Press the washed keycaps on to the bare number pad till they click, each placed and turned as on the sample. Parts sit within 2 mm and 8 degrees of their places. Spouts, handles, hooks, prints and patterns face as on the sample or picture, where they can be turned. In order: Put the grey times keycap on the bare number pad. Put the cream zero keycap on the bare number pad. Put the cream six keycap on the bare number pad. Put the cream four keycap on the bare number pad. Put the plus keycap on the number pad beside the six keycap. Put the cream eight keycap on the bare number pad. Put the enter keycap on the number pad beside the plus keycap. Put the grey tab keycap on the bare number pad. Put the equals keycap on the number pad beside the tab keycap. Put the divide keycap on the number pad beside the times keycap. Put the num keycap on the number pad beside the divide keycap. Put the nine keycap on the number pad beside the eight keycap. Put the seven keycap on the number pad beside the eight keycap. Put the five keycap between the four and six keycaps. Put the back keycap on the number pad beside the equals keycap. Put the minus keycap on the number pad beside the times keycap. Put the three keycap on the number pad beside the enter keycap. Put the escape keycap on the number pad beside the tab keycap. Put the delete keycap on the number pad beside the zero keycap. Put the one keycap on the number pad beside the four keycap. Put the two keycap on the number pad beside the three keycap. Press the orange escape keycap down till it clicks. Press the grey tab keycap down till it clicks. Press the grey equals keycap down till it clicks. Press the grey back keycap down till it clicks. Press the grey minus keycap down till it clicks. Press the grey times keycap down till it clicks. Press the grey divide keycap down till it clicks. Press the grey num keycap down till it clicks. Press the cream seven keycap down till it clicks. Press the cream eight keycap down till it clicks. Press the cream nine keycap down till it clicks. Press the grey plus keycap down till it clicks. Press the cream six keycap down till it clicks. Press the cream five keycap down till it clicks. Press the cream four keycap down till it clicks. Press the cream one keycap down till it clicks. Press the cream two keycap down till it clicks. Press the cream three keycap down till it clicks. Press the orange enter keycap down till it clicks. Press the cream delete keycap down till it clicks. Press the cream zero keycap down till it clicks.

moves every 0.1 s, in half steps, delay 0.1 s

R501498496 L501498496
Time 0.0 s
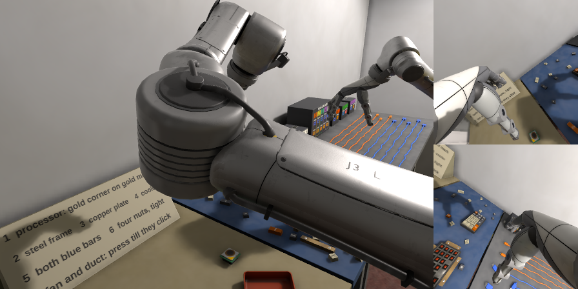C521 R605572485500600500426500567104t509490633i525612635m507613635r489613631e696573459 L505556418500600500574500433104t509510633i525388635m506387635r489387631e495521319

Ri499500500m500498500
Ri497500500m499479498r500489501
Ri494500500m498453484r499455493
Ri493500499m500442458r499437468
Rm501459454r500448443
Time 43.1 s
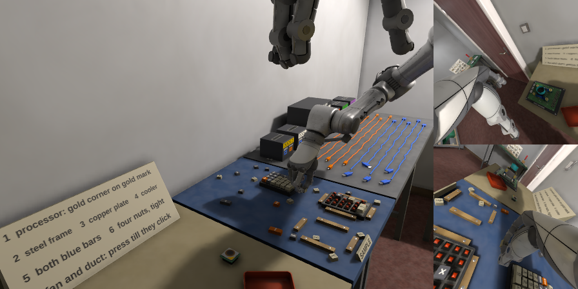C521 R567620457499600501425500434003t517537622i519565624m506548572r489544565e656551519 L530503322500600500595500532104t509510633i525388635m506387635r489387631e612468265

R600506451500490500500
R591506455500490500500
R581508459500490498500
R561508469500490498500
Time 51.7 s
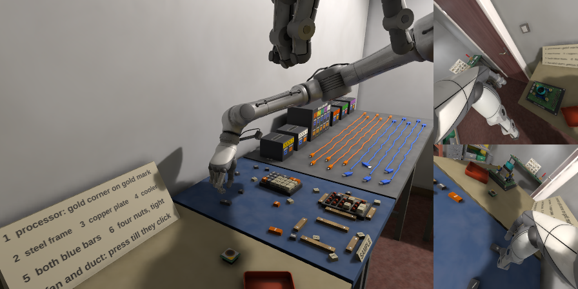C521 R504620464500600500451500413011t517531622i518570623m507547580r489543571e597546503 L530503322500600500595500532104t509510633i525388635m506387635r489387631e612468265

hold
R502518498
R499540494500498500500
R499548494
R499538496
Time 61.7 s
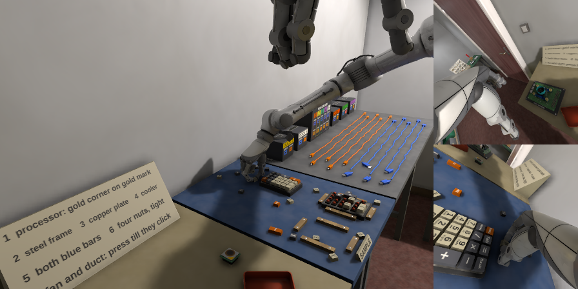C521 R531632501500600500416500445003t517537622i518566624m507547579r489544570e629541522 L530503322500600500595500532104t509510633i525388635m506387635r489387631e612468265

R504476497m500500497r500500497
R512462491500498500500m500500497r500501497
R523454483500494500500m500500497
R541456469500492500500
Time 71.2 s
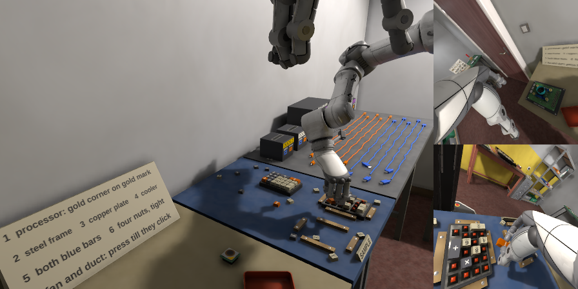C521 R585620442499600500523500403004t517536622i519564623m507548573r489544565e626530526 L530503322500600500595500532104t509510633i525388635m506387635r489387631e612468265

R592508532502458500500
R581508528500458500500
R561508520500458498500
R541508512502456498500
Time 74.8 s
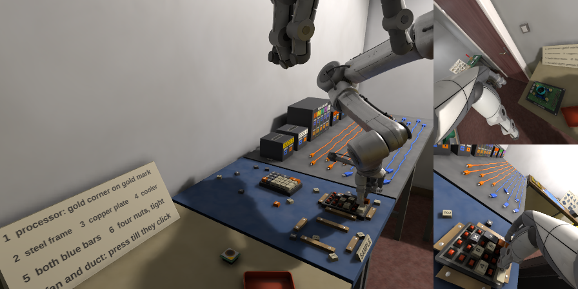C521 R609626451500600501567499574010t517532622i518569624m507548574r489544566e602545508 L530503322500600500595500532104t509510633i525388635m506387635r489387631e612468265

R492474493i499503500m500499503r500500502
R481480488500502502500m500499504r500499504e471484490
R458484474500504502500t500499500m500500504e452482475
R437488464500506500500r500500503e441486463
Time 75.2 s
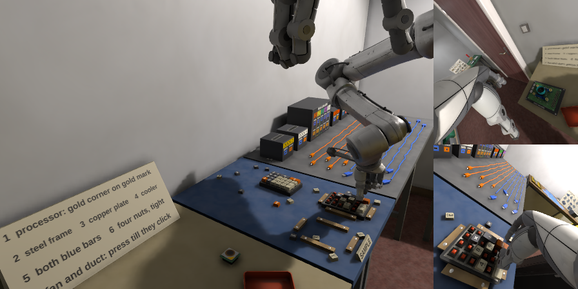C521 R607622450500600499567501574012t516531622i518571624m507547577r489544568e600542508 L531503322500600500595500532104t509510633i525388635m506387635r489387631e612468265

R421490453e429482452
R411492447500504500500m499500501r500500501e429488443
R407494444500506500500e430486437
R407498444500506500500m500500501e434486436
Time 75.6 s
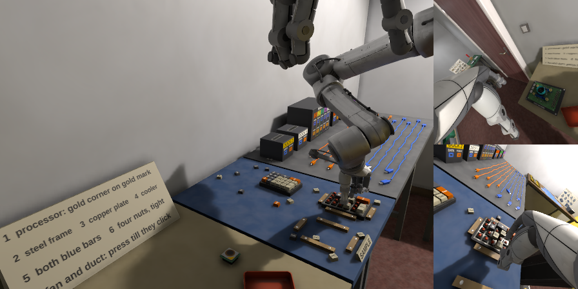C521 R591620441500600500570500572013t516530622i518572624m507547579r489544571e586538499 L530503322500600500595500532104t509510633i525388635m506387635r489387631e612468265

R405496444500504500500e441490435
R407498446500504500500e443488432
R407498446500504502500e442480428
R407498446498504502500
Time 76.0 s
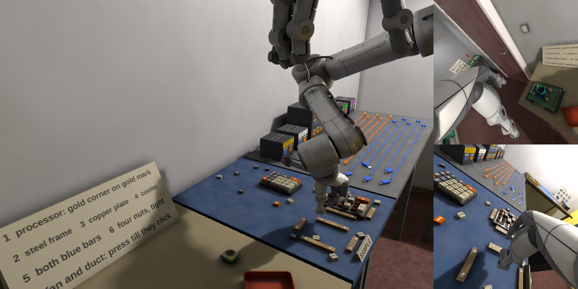C521 R571620430501600500572500569013t516530622i518572624m507547580r489544571e574536486 L530503322500600500595500532104t509510633i525388635m506387635r489387631e612468265

R414498450498506502500
R428500458
R449500470500504502500
R467500480
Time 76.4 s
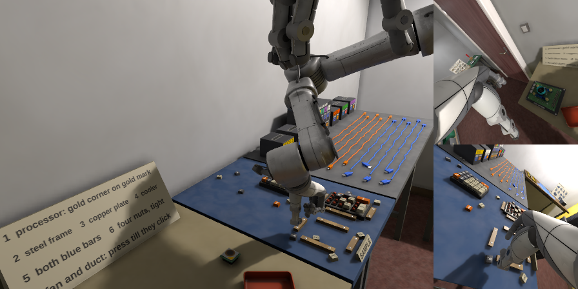C521 R553620420500600500575500566013t516530622i518572624m507547580r489544571e566535472 L530503322500600500595500532104t509510633i525388635m506387635r489387631e612468265

R486500491
R497498496
hold
hold
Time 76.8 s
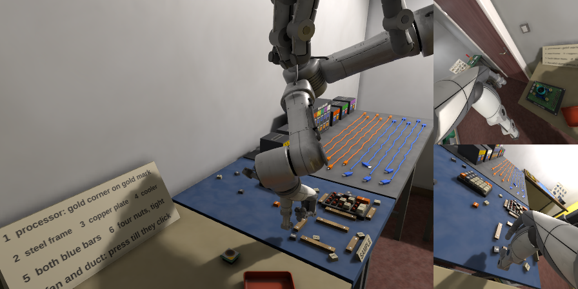C521 R548621417500600500576500566013t516530622i518572624m507547580r489544571e564535468 L530503322500600500595500532104t509510633i525388635m506387635r489387631e612468265

hold
hold
R502498502
hold
R502498502
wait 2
R502520500500502500500
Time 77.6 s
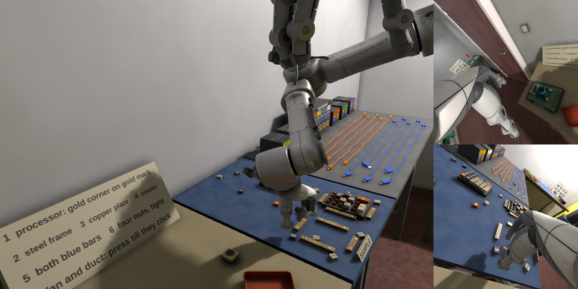C521 R548621417500600500575501566013t516530622i518572624m507547580r489544571e564535469 L530503322500600500595500532104t509510633i525388635m506387635r489387631e612468265

R502540500
R502548500
R502538498
R502528500
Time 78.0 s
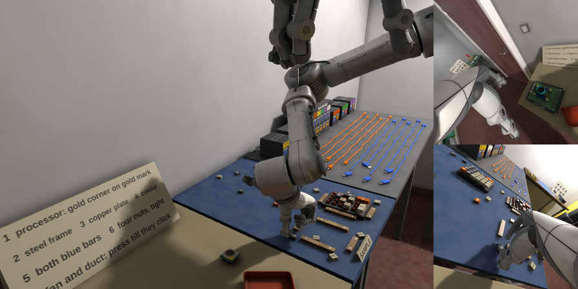C521 R548627417500600500576500565013t516530622i518572624m507547580r489544571e565539467 L530503322500600500595500532104t509510633i525388635m506387635r489387631e612468265

R504516499
hold
R502500500
R502498500t500501500i500498500
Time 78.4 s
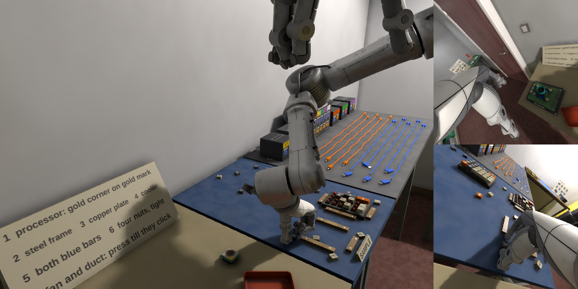C521 R548632417500600500576500565013t516530622i518572624m507547580r489544571e566541465 L531503322500600500595500532104t509510633i525388635m506387635r489387631e612468265

Rt501504500i501495500
R502498500502500500500i501495500
Rt501504500i501495500
Rt501504500i501495500
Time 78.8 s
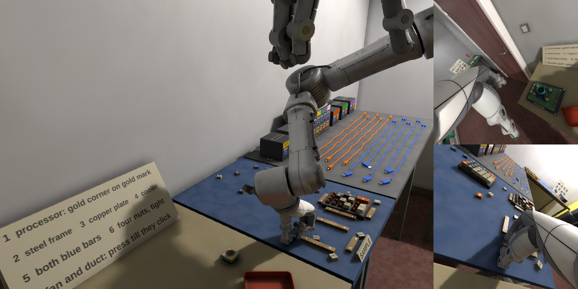C521 R548632417500600500576500565008t517533622i519567624m507547580r489544571e566541465 L530503322500600500595500532104t509510633i525388635m506387635r489387631e612468265

Rt500504500i500495500
Rt500501500i500499499
Rt500503499i500497498m500500498r500500498
R504496499m500500496r500500497
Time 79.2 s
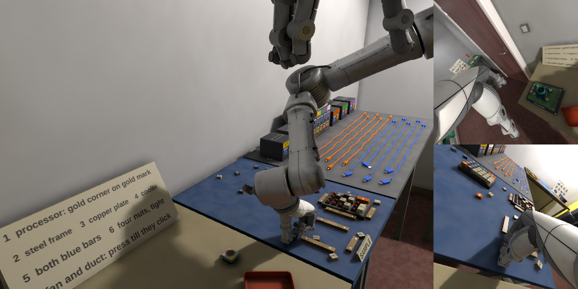C521 R548632417500600500576500565005t517535622i519565624m507547580r489544571e566541465 L531503322500600500595500532104t509510633i525388635m506387635r489387631e612468265

R504488499t500504499i500496499r500500497
R504478501500502500500m500500497r500500497
R508464509500510500500m500500497r500500497
R518456517500518500500t500503499i501496498m500500497r500501497
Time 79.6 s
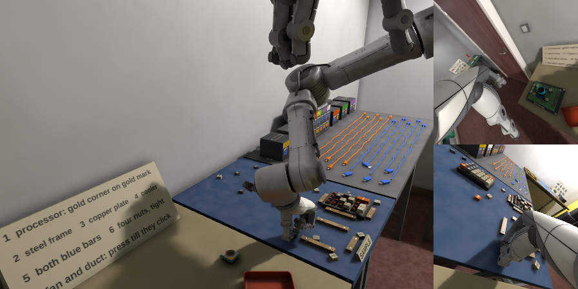C521 R548629417500600500577500564004t517536622i518565624m507547576r489544567e566540466 L530503322500600500595500532104t509510633i525388635m506387635r489387631e612468265

R536458533500530500500t500503499
R549466551500538500500
R563476567500540500500
R573484575500540498500
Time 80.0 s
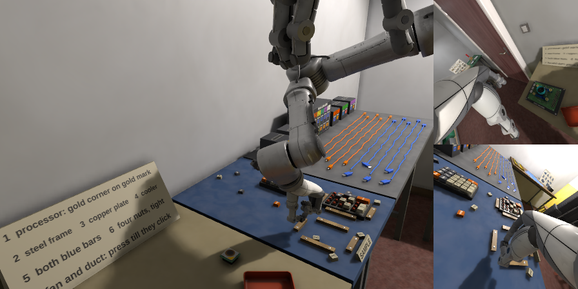C521 R555621425499600500589500546004t517536622i519564624m507547573r489545565e569536478 L530503322500600500595500532104t509510633i525388635m506387635r489387631e612468265

R576492578500542498500e552466593
R576496578500542498500
R576502578500542498500
R575506576500542500500
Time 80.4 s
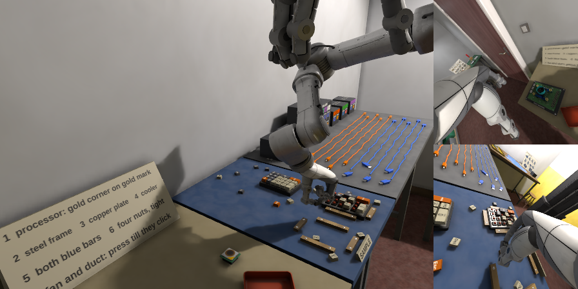C521 R571620441500600500598500518004t517536622i519564624m507547573r489545565e580529497 L530503322500600500595500532104t509510633i525388635m506387635r489387631e612468265

R570506569500542500500
R560506561500540498500
R544506546500540498500
R530506528500544500500
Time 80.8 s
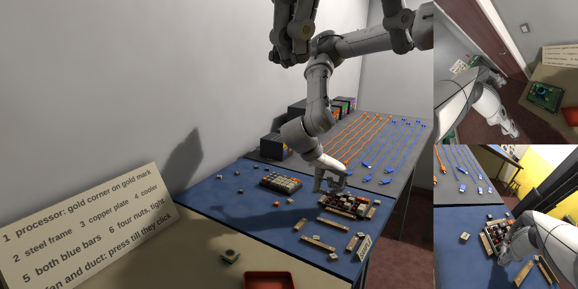C521 R584622455500600500599500488004t517536622i519564624m507547573r489545565e593521512 L531503322500600500595500532104t509510633i525388635m506387635r489387631e612468265

R515504513500554500500
R507500505500568500500
R502498500498580500500
R504498499498586500500
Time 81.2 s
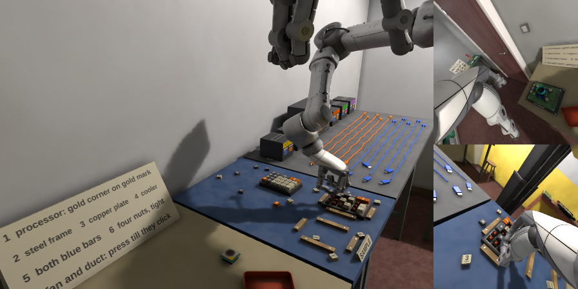C521 R586623458500600501585500448004t517536622i519564624m507547573r489545565e600515518 L530503322500600500595500532104t509510633i525388635m506387635r489387631e612468265

R502498500498588500500e533462522
R502498500500588502500
R502498500500588502500
R504498499498586502500
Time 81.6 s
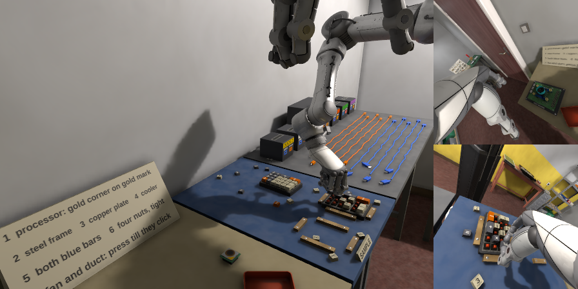C521 R586623458500600501538501408004t517536622i519564624m507547573r489545565e608507523 L531503322500600500595500532104t509510633i525388635m506387635r489387631e612468265

R502498500498572502500
R502498498498554502500
R503498495498542502500e551522518
R509498492498540500500
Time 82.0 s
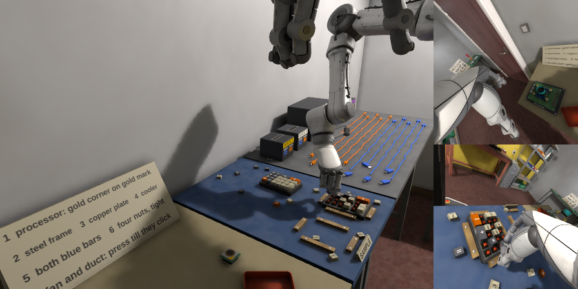C521 R586623459501600501492501400004t517536622i519564624m507547573r489545565e613501526 L530503322500600500595500532104t509510633i525388635m506387635r489387631e612468265

R509500494498546500500e608566529
R505498497498552502500e625578523
R502500500501556504500
R502500500501564504500
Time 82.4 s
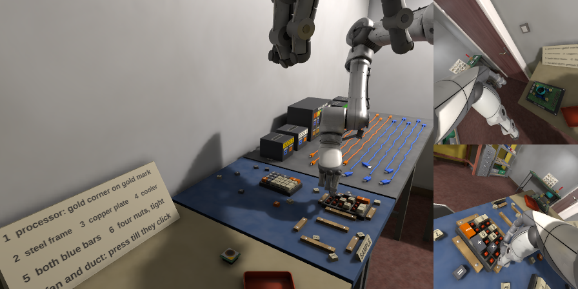C521 R586622457502600499460500408004t517536622i519564624m507547573r489545565e633512531 L531503322500600500595500532104t509510633i525388635m506387635r489387631e612468265

R500498500503578504500
R500498502503588504500e687658426
R503498504502592502500
R502500502502592502500
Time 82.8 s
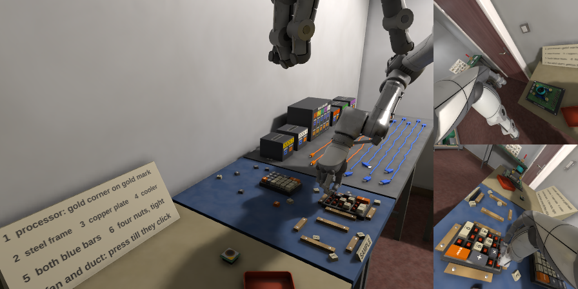C521 R586622458501600499418500443004t517536622i519564624m507547573r489545565e668538525 L531503322500600500595500532104t509510633i525388635m506387635r489387631e612468265

R502500500502590502500
R502500498502590502500
R502500498504590501500
R501498496504590499500
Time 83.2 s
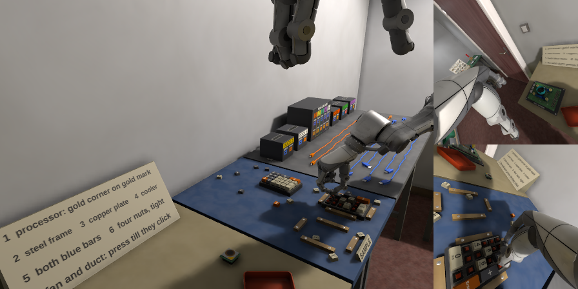C521 R586622458500600499400500504004t517536622i519564624m507547573r489545565e691566497 L530503322500600500595500532104t509510633i525388635m506387635r489387631e612468265

R501500496502590500500e491582351
R501500496502578500500e470552414
R502498498504560499500e461532461
R502498500502536500500
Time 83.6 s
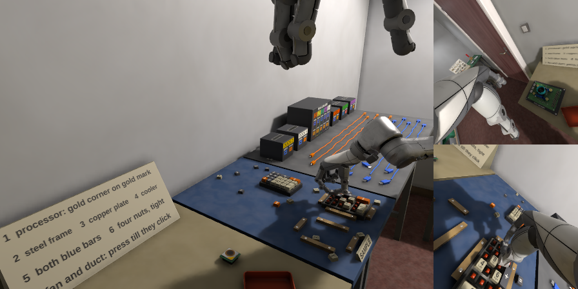C521 R586622458500600499418500558004t517536622i519564624m507547573r489545565e693582469 L531503321500600500595500532104t509510633i525388635m506387635r489387631e612468265

hold
R504500499502504498500
R502498498
hold
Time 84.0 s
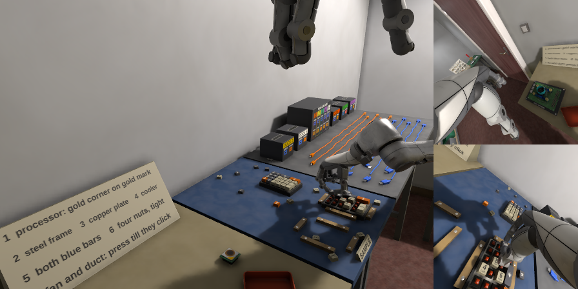C521 R586622458500600500426500567004t517536622i519564624m507547573r489545565e690584466 L531503322500600500595500532104t509510633i525388635m506387635r489387631e612468265

hold
hold
R502506500500514502500e486506501
R500512500500526502500e477510499
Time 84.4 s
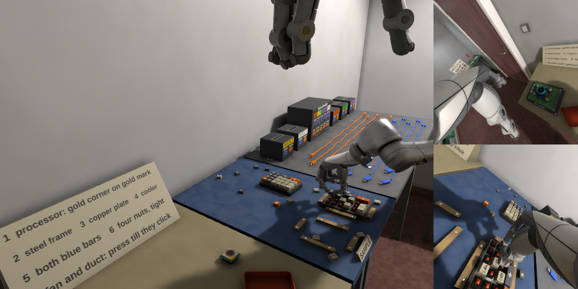C521 R586623458500600500426500567004t517536622i519564624m507547573r489545565e689585465 L530503322500600500595500532104t509510633i525388635m506387635r489387631e612468265

R498514500500522500500e479510498
R500512502t499503499i500498499
R502508502t500501500i500499500
R502504502t500499500i500501500
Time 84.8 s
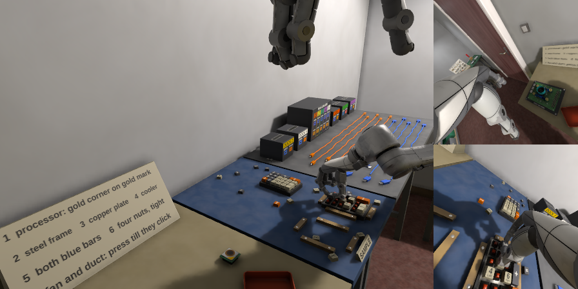C521 R586626458500600500435500576004t517536622i519565624m507547573r489545565e686586465 L530503322500600500595500532104t509510633i525388635m506387635r489387631e612468265

hold
Rt500499500
Rt500499500i500501500
Rt500497500i500503500
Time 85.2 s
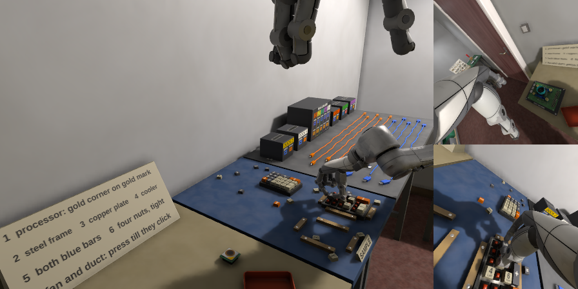C521 R586626458500600500435500576006t517534622i519566624m507547573r489545565e686586465 L531503322500600500595500532104t509510633i525388635m506387635r489387631e612468265

hold
Ri500503500m500500502r500500502
hold
hold
R502500500
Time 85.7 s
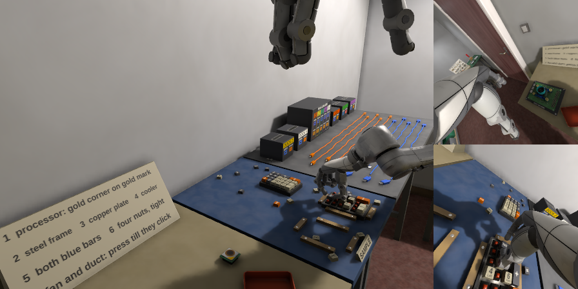C521 R586626458500600500435500576010t517532622i519570624m507547575r489545566e686586465 L531503322500600500595500532104t509510633i525388635m506387635r489387631e612468265

hold
hold
hold
Rt500499500
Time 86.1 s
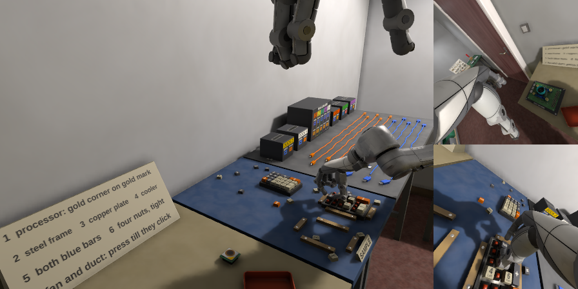C521 R586626458500600500435500576010t517532622i519570624m507547575r489545567e686586465 L531503322500600500595500532104t509510633i525388635m506387635r489387631e612468265

hold
hold
hold
hold
R502488500
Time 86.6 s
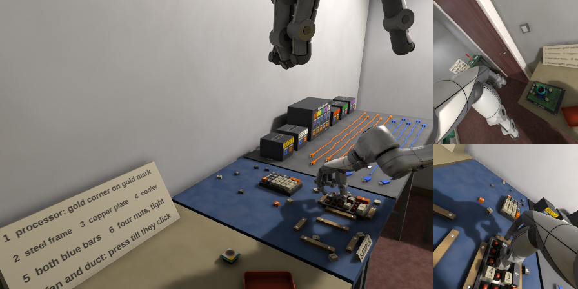C521 R586626458500600500435500576011t517532622i519570624m507547575r489545567e686586465 L531503322500600500595500532104t509510633i525388635m506387635r489387631e612468265

R504478501
R511474506498496502500m500500502r500499501
R523478514498492502500m500500503r500499503
R544484526500488500500t500501500m500500504r500499504
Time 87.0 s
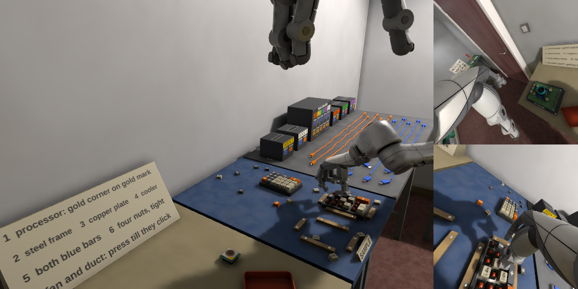C521 R587622459499600500434500575011t517531622i519570624m507547576r489544567e687585466 L530503322500600500595500532104t509510633i525388635m506387635r489387631e612468265

R563490536500486500500e569448547
R570494543500484500500e580432553
R570498543500484500500r500500501e580426549
R556500533500486500500m500500501
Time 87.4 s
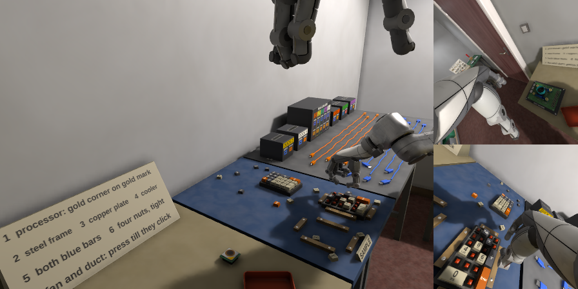C521 R599620466500600500426500567010t517532622i519570624m507547579r489543571e701575474 L531503322500600500595500532104t509510633i525388635m506387635r489387631e612468265

R537500523500490500500
R519500510
hold
R502500500
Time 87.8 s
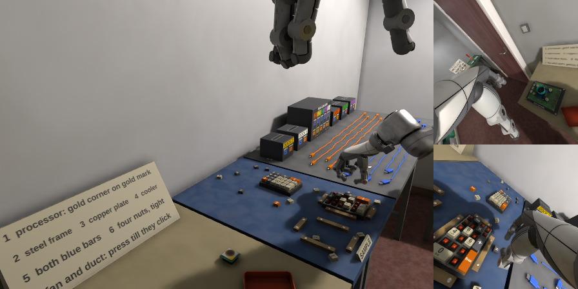C521 R606621470500600500422500563010t517532622i519570624m507547580r489543571e710565480 L531503322500600500595500532104t509510633i525388635m506387635r489387631e612468265

hold
R502502500
R502520500
R502540500
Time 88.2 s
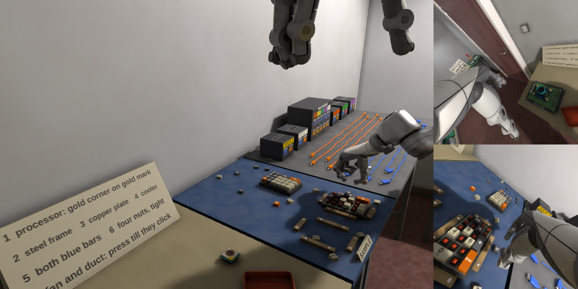C521 R606621470500600500422500563010t517532622i519570624m507547580r489543571e710565479 L531503322500600500595500532104t509510633i525388635m506387635r489387631e612468265

R502544500
R502538500e496508493
R502526500e495506497
R502518500e496504499
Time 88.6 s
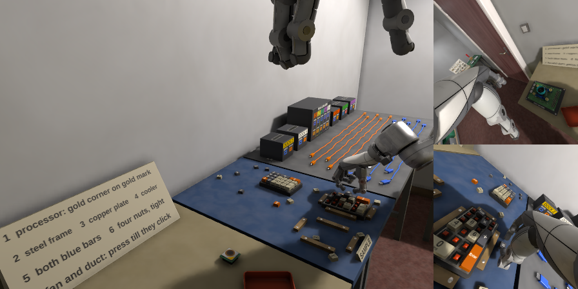C521 R606630470500600500423500563010t517532622i519570624m507547580r489543571e710567477 L530503322500600500595500532104t509510633i525388635m506387635r489387631e612468265

hold
hold
hold
Rt501503501i500496500
Rt501504501i500494500
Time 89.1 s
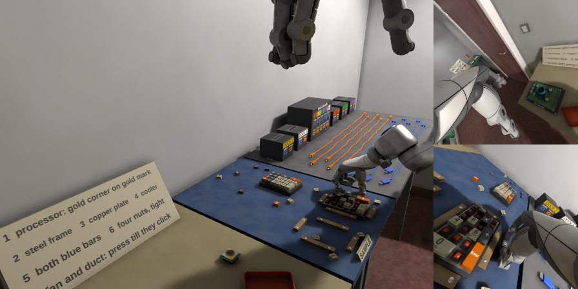C521 R606632470500600500422500563010t517532622i519570624m507547580r489543571e710567477 L531503322500600500595500532104t509510633i525388635m506387635r489387631e612468265

Rt501505500
Rt501506500i500494500
Rt500502499i500498499
Rt500504498i501496497m500500497r500500498
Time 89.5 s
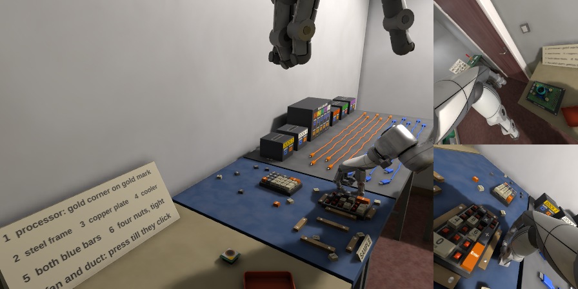C521 R606632470500600500422500563003t517536623i518565625m507547580r489543571e710567477 L531503322500600500595500532104t509510633i525388635m506387635r489387631e612468265

R502494502i501496497r500500497
R502486502t501505499i501495498m500500496r500500497
R498472498m500500497r500500497
R491462494500502500500t500505499m500500497r500500497
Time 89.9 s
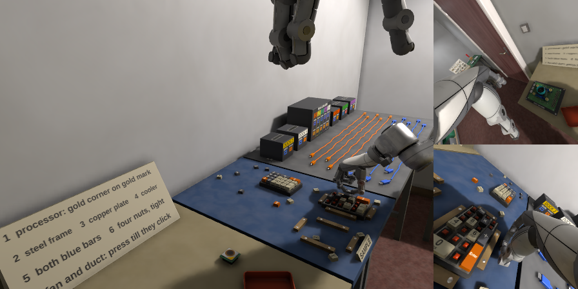C521 R606630470500600500422500563003t517537622i519564624m507547576r489543568e710567477 L531503322500600500595500532104t509510633i525388635m506387635r489387631e612468265

R474460485
R458466476500502502500m500500498r500501498
R447476470500504500500e435550491
R442488469e428552488
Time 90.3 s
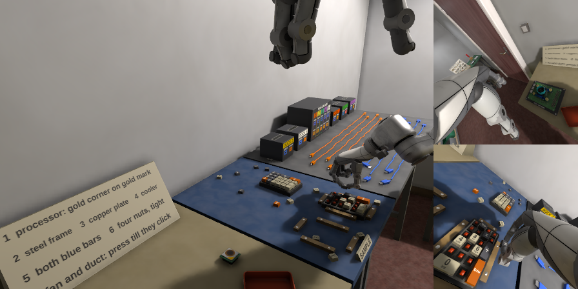C521 R599623467499600500423500564003t517537623i519564624m507547574r489544565e705571477 L531503322500600500595500532104t509510633i525388635m506387635r489387631e612468265

R450498474500504500500e436544487
R465502481
R481502488
hold
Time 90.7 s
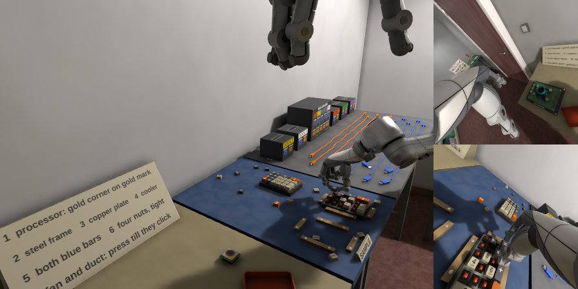C521 R590622462500600500425500566003t517537623i519564624m507547573r489544565e693579474 L530503322500600500595500532104t509510633i525388635m506387635r489387631e612468265

hold
hold
hold
R500504500502502500500
R500510500502504500500t500504499i500496499
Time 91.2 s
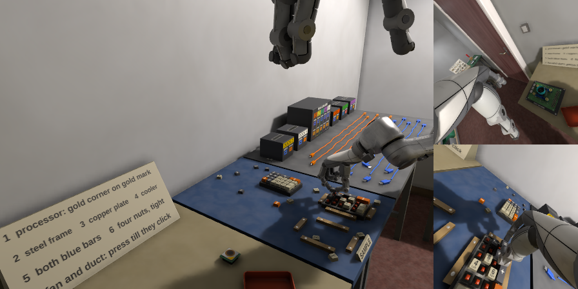C521 R589623462500600500425500566003t517537623i519564624m507547573r489544565e692580474 L531503322500600500595500532104t509510633i525388635m506387635r489387631e612468265

R502510500500504500500t500501500i500499500
R504506501t500499500i500501500
R502502502
Rt500499500
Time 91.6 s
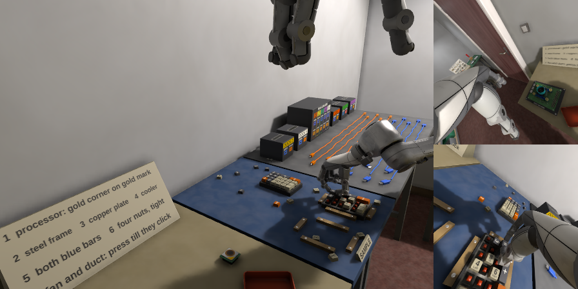C521 R589625462500600500427500568005t517536623i518566624m507547573r489544565e692581472 L530503322500600500595500532104t509510633i525388635m506387635r489387631e612468265

Rt500499500i500501500
Rt500497500i500503500
Rt499495500i499504500
Rt499495500i500503500
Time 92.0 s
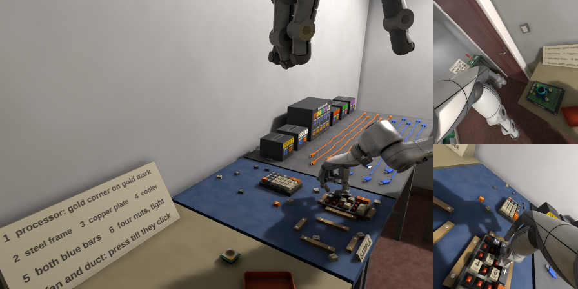C521 R589625462500600500426500568008t517534623i518568624m507547573r489544565e692581472 L530503322500600500595500532104t509510633i525388635m506387635r489387631e612468265

Rt499496500
hold
hold
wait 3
Rt500501500
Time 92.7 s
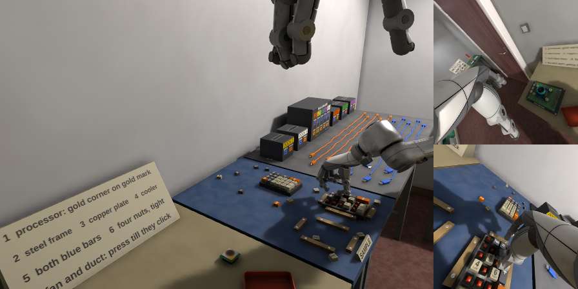C521 R589625462500600500426500568013t516529622i518570624m507547573r489544565e692581472 L531503322500600500595500532104t509510633i525388635m506387635r489387631e612468265

hold
hold
Rt500501500
hold
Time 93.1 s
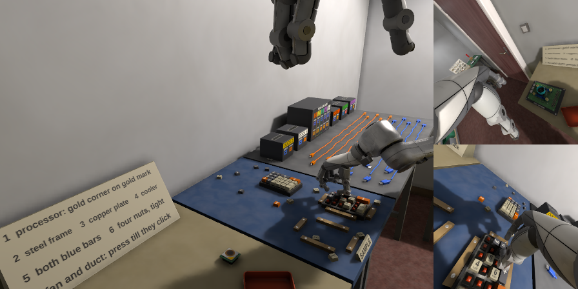C521 R589625462500600500426500568012t516530622i518570624m507547573r489544565e692581472 L531503322500600500595500532104t509510633i525388635m506387635r489387631e612468265

R502494500t500501500
R502482500
R498476500500496500500m500500502r500500502
R488482502500486500500m500500504r500499504
